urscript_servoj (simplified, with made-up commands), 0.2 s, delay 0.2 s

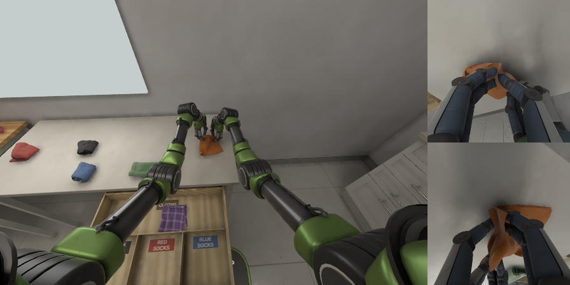R joints -10 47 52 23 -63 160, 759 -42 828, -9 16 -98, -87 -49 0, 0, tips 0 -9 146, 12 8 147, -12 7 148. L joints -11 47 58 22 -72 160, 743 30 866, -12 -11 -99, 83 -56 -4, 0, tips 0 7 147, 12 -10 147, -12 -8 148. Torso joints 528. Base. Head -3 49. Camera 115 -4 1531, 66 -3 -75, -5 -100 0
right: servoj([-0.1689, 0.8135, 0.8995, 0.4041, -1.1063, 2.7935])
right: rq_move(255)
right: set_thumb([0.000, -0.009, 0.146])
right: set_index([0.012, 0.008, 0.147])
right: set_middle([-0.012, 0.007, 0.148])
left: servoj([-0.1987, 0.8152, 1.0162, 0.3761, -1.2612, 2.7919])
left: rq_move(255)
left: set_thumb([0.000, 0.007, 0.147])
left: set_index([0.012, -0.010, 0.147])
left: set_middle([-0.012, -0.008, 0.148])
set_torso([0.528])
set_base([0.000, 0.000, 0.0000])
set_head([-0.0494, 0.8492])

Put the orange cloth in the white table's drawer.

right: servoj([-0.1568, 0.7093, 1.1489, 0.4356, -1.1870, 2.7879])
right: rq_move(254)
right: set_thumb([0.000, 0.008, 0.139])
right: set_index([0.012, -0.004, 0.142])
right: set_middle([-0.012, -0.007, 0.142])
left: servoj([-0.1743, 0.7243, 1.1799, 0.4276, -1.2364, 2.8015])
left: set_thumb([0.000, -0.009, 0.139])
left: set_index([0.012, 0.001, 0.142])
left: set_middle([-0.012, 0.005, 0.142])
set_base([0.000, 0.000, 0.0001])
set_head([-0.0513, 0.8511])
